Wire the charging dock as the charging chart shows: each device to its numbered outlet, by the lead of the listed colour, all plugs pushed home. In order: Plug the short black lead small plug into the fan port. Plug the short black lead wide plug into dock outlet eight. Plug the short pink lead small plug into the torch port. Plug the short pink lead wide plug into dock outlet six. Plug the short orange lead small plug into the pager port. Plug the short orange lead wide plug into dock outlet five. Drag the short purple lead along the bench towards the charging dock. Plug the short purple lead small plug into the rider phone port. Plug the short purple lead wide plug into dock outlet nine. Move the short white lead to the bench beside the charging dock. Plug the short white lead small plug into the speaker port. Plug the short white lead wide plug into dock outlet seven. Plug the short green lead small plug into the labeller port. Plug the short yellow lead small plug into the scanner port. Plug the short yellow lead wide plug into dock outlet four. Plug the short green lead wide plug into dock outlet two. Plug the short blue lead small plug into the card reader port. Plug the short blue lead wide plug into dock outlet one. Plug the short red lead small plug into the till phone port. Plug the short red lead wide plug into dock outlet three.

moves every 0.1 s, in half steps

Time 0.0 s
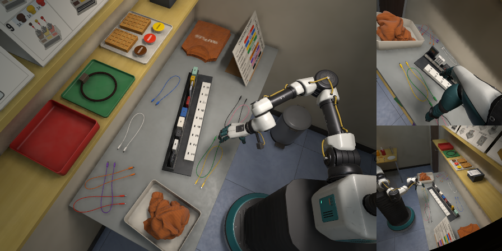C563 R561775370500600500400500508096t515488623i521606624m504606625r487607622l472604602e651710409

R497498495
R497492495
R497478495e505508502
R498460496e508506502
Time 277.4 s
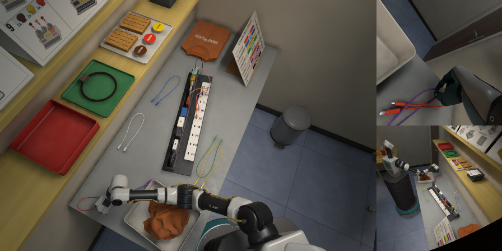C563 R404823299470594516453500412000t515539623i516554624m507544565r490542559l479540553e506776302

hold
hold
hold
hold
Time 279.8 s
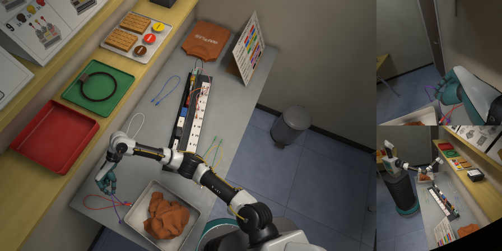C563 R426758303528567431409496459000t515540624i516554625m506544566r490542559l479540553e509750330

R528426486484498488500
R522436486486498490500
R515458492
R507482495496500499500
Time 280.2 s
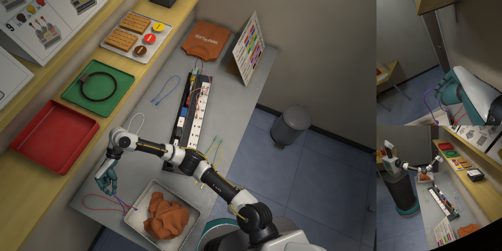C563 R430745301533558426409498458000t515540624i516554625m506544566r490542559l478540554e510746333

hold
hold
hold
hold
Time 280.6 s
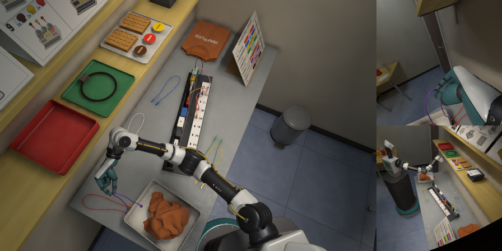C563 R430745301533558425409498458000t515540624i516554625m506544566r490542559l478540554e510746333

hold
hold
R505498495
hold
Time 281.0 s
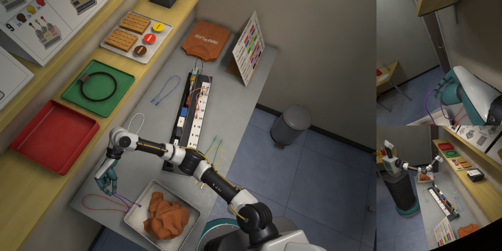C563 R430745301533558425409498458000t515540624i516554625m506544566r490542559l478540554e510746333

R504496497
hold
hold
hold
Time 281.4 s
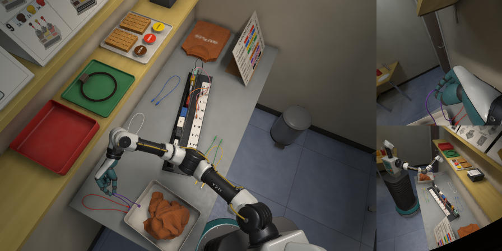C563 R430745301533558425409498458000t515540624i516554625m506544566r490542559l478540554e510746333

hold
hold
hold
hold
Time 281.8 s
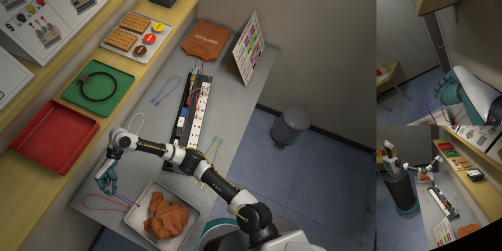C563 R430745301533558425409498458000t515540624i516554625m506544566r490542559l478540554e510746333

hold
hold
hold
hold
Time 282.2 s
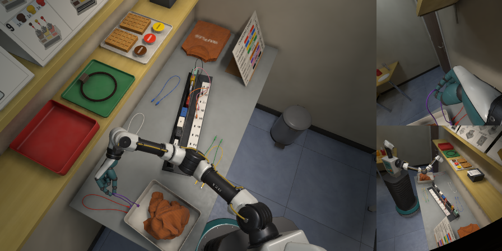C563 R430745301533558425409498458000t515540624i516554625m506544566r490542559l478540554e510746333

hold
hold
hold
hold
